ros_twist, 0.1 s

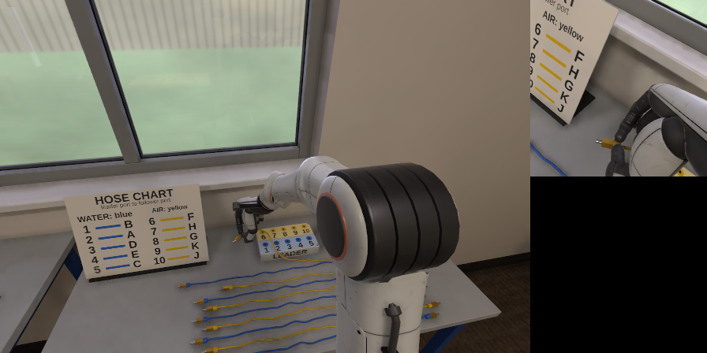R 617 114 135, -14 21 -97, 97 23 -9, 0, tips 24 51 155, 26 78 158, 10 64 89, -14 61 80, -31 60 72. Base. Camera 29 141 774, 82 -15 -56, -18 -98 0

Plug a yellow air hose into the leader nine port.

twist: {linear: {x: 0.042, y: -0.110, z: 0.019}, angular: {x: -0.65, y: 0.00, z: 0.10}}
gripper: {position: 0.000}
thumb: {thumb_x: 0.000, thumb_y: 0.000, thumb_z: 0.000}
index: {index_x: 0.000, index_y: 0.000, index_z: 0.000}
middle: {middle_x: 0.000, middle_y: 0.000, middle_z: 0.000}
ring: {ring_x: 0.000, ring_y: 0.000, ring_z: 0.000}
little: {little_x: 0.000, little_y: 0.000, little_z: 0.000}
cmd_vel: {linear: {x: 0.000, y: 0.000}, angular: {z: 0.00}}
